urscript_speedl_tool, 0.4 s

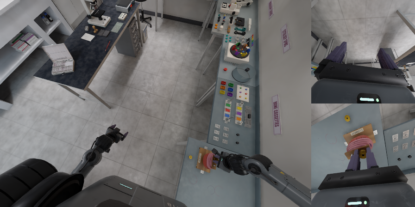R 397 792 -86, 0 100 0, 48 0 88, 22. L -254 800 103, 9 90 43, -86 -15 48, 94. Base. Camera 983, 0 93 36, 100 0 0

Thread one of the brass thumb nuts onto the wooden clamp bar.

speedl(in_tool([-0.001, 0.000, 0.014, 0.00, 0.00, 0.00]), a=5) # right
rq_move(255) # right
speedl(in_tool([0.000, 0.000, 0.000, 0.00, 0.00, 0.00]), a=5) # left
rq_move(0) # left
set_base([0.000, 0.000, 0.000])
